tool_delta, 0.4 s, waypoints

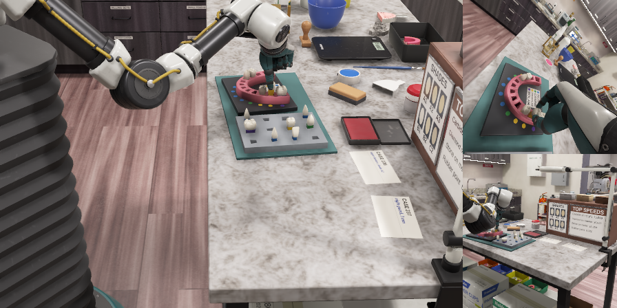R 104 629 1310, 7 100 6, 16 -7 99, 5, tips 15 33 124, 16 61 125, 6 45 63, -10 42 56, -22 42 51. Base. Camera 706, 1 54 84, 100 -1 0

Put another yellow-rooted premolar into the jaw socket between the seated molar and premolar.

R502499521500500501495t504531486i506469485m500500499r499501500l501499500 B500500500
